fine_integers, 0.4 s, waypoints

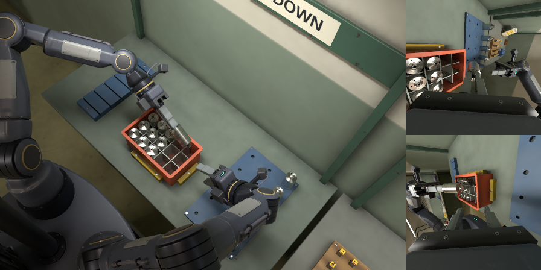R 403 -193 163, 1 84 -54, 1 -54 -84, 50. L 446 -17 187, 0 -83 -56, -1 -56 83, 8. Base. Camera 79 -458 1138, 37 32 -87, 69 -72 3
40292,-19278,16327,-21415,-32,-87,4968,44571,-1723,18704,21651,-89,-4,850,0,0,0

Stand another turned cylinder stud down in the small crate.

38364,-24710,14447,-24637,-6,-72,4968,45122,-2482,18354,24783,-111,-27,0,-2,10,2
